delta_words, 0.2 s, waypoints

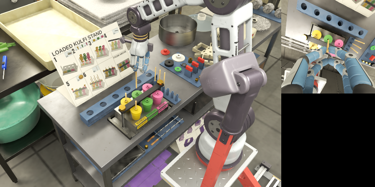R 1 713 881, 0 100 -1, 38 0 93, 1, tips 18 -9 146, 18 7 146, -18 5 146, -18 -5 146. Camera 992, 0 70 71, 100 0 0

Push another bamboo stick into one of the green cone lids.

R right 2 down 7 tipleft 1 close 1t500510496i500485492m500485493r500515493
